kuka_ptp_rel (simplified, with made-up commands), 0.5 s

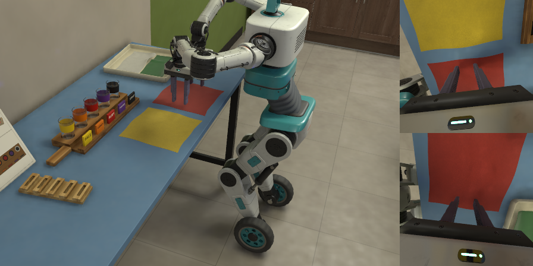R joints 111 -11 -110 87 -66 69 -3, 352 118 32, 0 0 -100, 100 5 0, 44. L joints 118 73 -120 128 94 -83 -35, 343 309 33, 0 0 -100, 100 4 0, 44. Torso joints 285. Base. Camera -395 1803 961, 33 -77 -55, -91 -42 4

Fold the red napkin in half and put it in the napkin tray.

R: PTP_REL {A1 -1.26, A2 -0.50, A3 -1.22, A4 -0.10, A5 -1.06, A6 -1.26, A7 0.36}
L: PTP_REL {A1 -1.89, A2 -0.14, A3 -0.76, A4 -0.09, A5 -1.94, A6 1.78, A7 0.23}
